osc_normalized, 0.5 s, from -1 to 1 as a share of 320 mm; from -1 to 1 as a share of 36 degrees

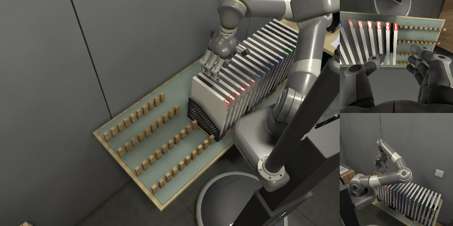R 362 120 461, -2 6 -100, -31 95 6, 63, tips 0 -44 176, 30 42 178, 0 42 178, -30 42 178. Base. Camera -269 612 1261, 53 -23 -82, -42 -91 -2

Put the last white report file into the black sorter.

[-0.009, -0.010, 0.061, 0.000, 0.000, 0.000, 0.16, 0.000, 0.000, 0.000, 0.000, 0.000, 0.000, 0.000, 0.000, 0.000, 0.000, 0.000, 0.000, 0.000, 0.000, 0.000]
